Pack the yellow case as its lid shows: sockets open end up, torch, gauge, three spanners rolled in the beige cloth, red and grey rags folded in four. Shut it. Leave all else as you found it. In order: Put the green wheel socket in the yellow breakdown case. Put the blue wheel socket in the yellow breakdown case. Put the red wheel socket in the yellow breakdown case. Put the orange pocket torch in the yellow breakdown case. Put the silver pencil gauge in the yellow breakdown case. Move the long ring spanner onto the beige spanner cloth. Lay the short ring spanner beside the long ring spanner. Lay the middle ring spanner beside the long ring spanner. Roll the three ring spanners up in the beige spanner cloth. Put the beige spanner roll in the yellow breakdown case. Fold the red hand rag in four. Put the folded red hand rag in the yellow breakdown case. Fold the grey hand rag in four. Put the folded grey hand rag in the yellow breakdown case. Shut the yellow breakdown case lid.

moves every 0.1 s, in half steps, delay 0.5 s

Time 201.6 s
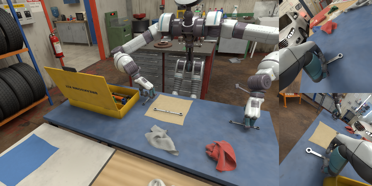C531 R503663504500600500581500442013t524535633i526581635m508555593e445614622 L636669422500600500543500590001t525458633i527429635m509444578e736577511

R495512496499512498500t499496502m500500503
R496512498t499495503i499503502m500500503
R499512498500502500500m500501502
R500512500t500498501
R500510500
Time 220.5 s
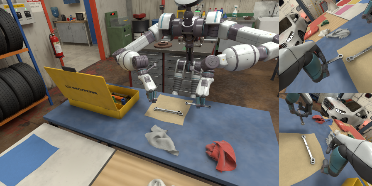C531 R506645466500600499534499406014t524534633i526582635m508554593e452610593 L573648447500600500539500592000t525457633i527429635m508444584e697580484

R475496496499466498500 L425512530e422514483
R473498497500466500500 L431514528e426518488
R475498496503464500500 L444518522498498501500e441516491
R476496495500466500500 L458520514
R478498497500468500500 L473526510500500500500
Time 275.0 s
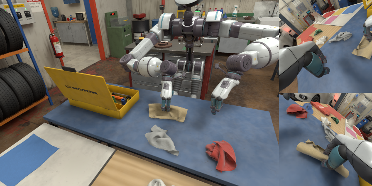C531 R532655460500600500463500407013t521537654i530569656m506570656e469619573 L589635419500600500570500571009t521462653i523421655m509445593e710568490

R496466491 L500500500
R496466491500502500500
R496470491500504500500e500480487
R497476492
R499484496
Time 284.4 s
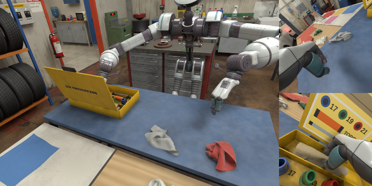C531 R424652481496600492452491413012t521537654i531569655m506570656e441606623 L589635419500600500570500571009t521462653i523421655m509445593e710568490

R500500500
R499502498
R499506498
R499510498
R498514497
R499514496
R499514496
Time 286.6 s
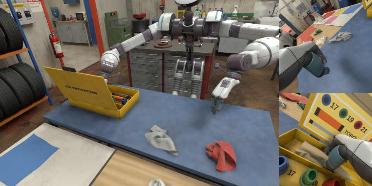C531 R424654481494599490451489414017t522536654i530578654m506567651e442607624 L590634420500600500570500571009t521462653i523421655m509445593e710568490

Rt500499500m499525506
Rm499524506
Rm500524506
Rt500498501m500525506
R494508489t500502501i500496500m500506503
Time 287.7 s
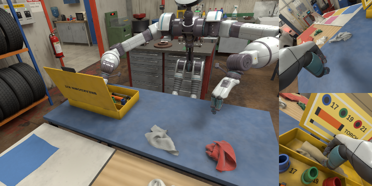C531 R424654481494599490450489414015t521540653i530576655m506574654e442607624 L590634420500600500570500571009t521462653i523421655m509445593e710568490

R501486502t500501500i500499500
R502484503t500499500m500500501
R502484503t500497501i500501501m500500501
R501482502i500501501
R500480500t499494502i500504501m500503501
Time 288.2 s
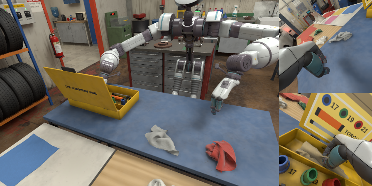C531 R424653481495600491451490413002t522548651i530570653m506570653e442607624 L589635419500600500570500571009t521462653i523421655m509445593e710568490

R503480500e494486499
R504478502502500499500
R511472504503500498500m500501500
R516464505505500496500i500501500
R525458507506500498500
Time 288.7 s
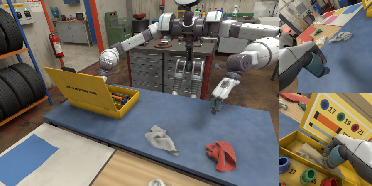C531 R425648481496600492451491413006t522546652i530571654m506572654e441605624 L589635419500600500570500571009t521462653i523421655m509445593e710568490

R528454507506500498500
R528454507508500497500
R526456508506500495500
R522464506505500496500
R515476504504500499500
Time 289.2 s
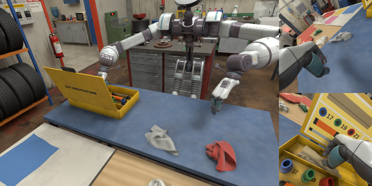C531 R428641483497600495451494413012t521542654i530574654m506574655e440601623 L589635419500600500570500571009t521462653i523421655m509445593e710568490

R508486501
R504496502502500499500
hold
hold
hold
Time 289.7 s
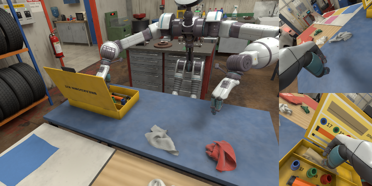C531 R434631485500600499451499413012t521542654i530574654m506574655e439599622 L589635419500600500570500571009t521462653i523421655m509445593e710568490

R512496496500496500500t500497500i500503500m500503500 L502500499
R530492493500490500500t500494500i500506500m500506500 L503500498
R556484485500484500500t500491500i500509500m500509500e501494484 L506500498
R576480481500478500500t500492500m500508500e503494478 L508502497
R592474476500472500500e506496471 L509502496500502500500
R597474476500470500500m500502500e507500465 L514500495
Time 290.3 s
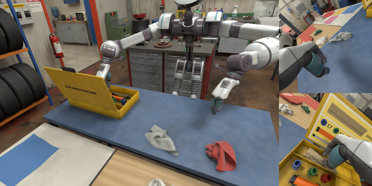C531 R435630485500600500451500413012t521542654i530574654m506574655e439598621 L589635419500600500570500571009t521462653i523421655m509445593e710568490

R598478474499470498500e509502461 L515502494
R596480471499472498500e510506460 L517500492
R594484462493472498500e513508458 L517498492
R592496456490474497500 L521502492500502500500
R589504452488474497500 L523502491
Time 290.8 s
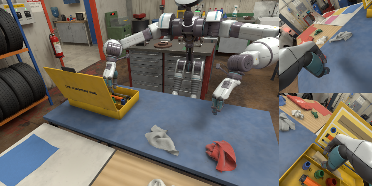C531 R449626481500600500465499406031t521532654i530584654m506584655e440597617 L591635418500600500571500571009t521462653i523421655m509445593e711568490

R589506449486474498500 L524502489500502500500
R588506447485476496500 L526500488
R588504447485476496500e525522457 L526500488500502500500
R588506447485476496500e525520457 L526500488
R588506447483474498500e528520454 L527500490500502500500
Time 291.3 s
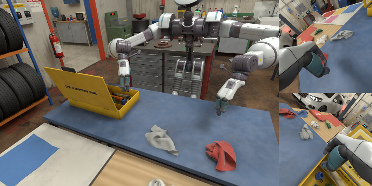C531 R474622472500600496490496401032t521532654i530584654m506585655e443599606 L595635417500600500571500570009t521462653i523421655m509445593e713568492

R588508447483474498500 L527502490500502500500
R585504447483476498500 L526500488
R585508447485476496500 L527502490500502500500
R587508446485476496500 L529500489
R583512444485476496500 L529500489500502500500
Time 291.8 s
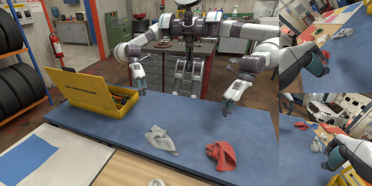C531 R497623458505599484512484402032t521532654i530584654m506585655e449605594 L602635414500600500572500569009t521462653i523421655m509445593e717568494

R581516442484478495500e543520451 L526502488
R573524438484482492500 L526502488500502500500
R569532436484486492500 L526502488
R565540434483488490500 L527502490500502500500e512494509
R564542432483488490500 L527500490500502500500
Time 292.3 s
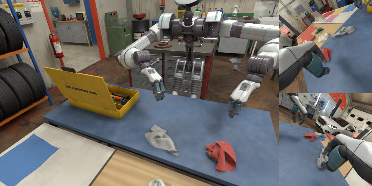C531 R522625443512595472534470411032t521532654i530584654m506585655e461612579 L609635411500600500574500568009t521462653i523421655m509445593e720569497

R563542431483488490500 L526500488500502500500
R563538431483488490500 L524500489
R563542431484488489500 L523502491500502500500
R563542431484490489500 L523500491
R562542432483490490500 L518500491
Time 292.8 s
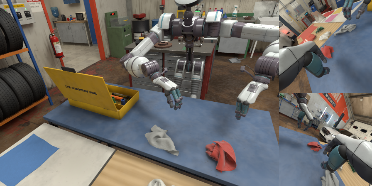C531 R541632426523590462544456422032t521532654i530584654m506585655e474620567 L616636408500600500575500566009t521462653i523421655m509445593e723568499

R558540437484490492500 L517500492
R548538447488494494500 L515502494500502500500
R538534457495496496500 L514502495
R528532467e553496473 L510500497
R521524474497500500500e539492479 L506498498
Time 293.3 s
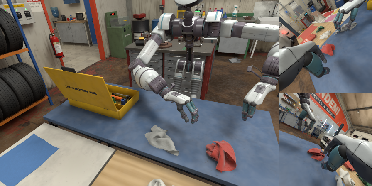C531 R556641409534582455548443433032t521532654i530584654m506585655e491626557 L622636405500600500576500565009t521462653i523421655m509445593e724569500

R514518482e526496488 L504500499
R507514490 L503500498
hold
R502502499
hold
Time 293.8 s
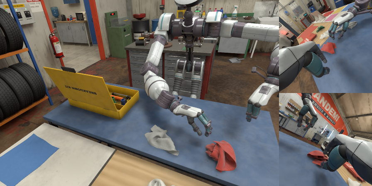C531 R568651395541577451549436441032t521532654i530584654m506585655e513630546 L626636404500600500576500565009t521462653i523421655m509445593e726569501

R500500500
hold
R502498496
R505500494
R512500489
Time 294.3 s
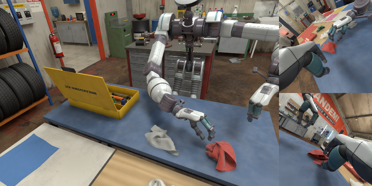C531 R570653393541576450548435441032t521532654i530584654m506585655e516630545 L626636403500600500576500565009t521462653i523421655m509445593e726569501

R515502486e514484485
R518498481e514476479
R516498478e516474478
R519500478e522476479
R520500480e524478479 L500500500
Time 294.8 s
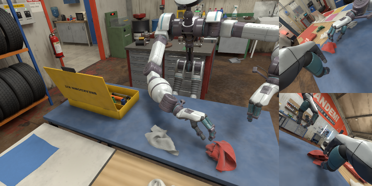C531 R571653392541576450548435441032t521532654i530584654m506585655e517629544 L626636403500600500576500565009t521462653i523421655m509445593e726569501

R519498478e526476478
R517500480e526476478
R518500481e527476480
R514498482e526474481
R513500488e519480486
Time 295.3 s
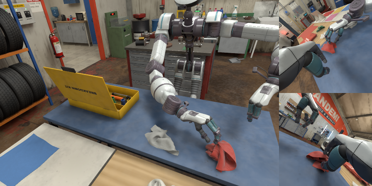C531 R575653387541576450548435441032t521532654i530584654m506585655e523623538 L626636403500600500576500565009t521462653i523421655m509445593e726569501

R507502492
hold
R500498497
hold
hold
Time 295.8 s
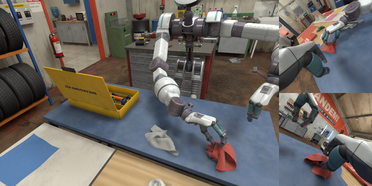C531 R580653383541576450548435441032t521532654i530584654m506585655e529617534 L626636403500600500576500565009t521462653i523421655m509445593e726569501

hold
hold
R500502500t501503500i500499500m500498500
R502504499t501507500i500495500m500495500
Rm500495500e498494497
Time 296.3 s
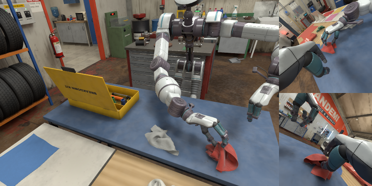C531 R580653382541576450548435441032t521532654i530584654m506585655e530616533 L626636403500600500576500565009t521462653i523421655m509445593e726569501

Rt500506500i500495500m500495500
Rt500505500i500495500m500495500
Rt500505500i500495500m500495500
Rt500505500i500495500m500495500
Rt499505500i500495500m500495500
Rt499505500i500495500m500495500
Rt500505500i500495500m500495500
